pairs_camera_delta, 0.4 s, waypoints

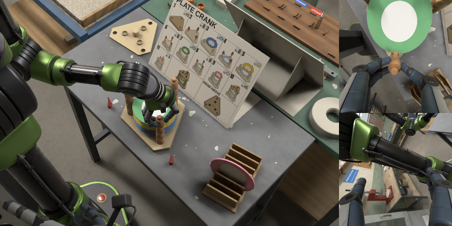R -188 159 612, -76 -30 58, 51 28 81, 126, tips 0 -75 146, 12 74 147, -12 74 147. L -28 21 1195, -1 54 84, 97 -20 15, 18, tips 0 18 145, 12 -17 146, -12 -17 146. Base. Camera 2019, 0 -55 -84

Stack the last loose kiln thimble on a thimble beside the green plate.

R: position x=+0 y=+0 z=+0 rotation rx=+0.0 ry=+0.1 rz=+0.0 | L: position x=+0 y=-4 z=-6 grip=+11 thumb thumb_x=+0 thumb_y=+7 thumb_z=+0 index index_x=+0 index_y=-7 index_z=+0 middle middle_x=+0 middle_y=-7 middle_z=+0 | base forward=+0 left=+0 turn_left=+0.0
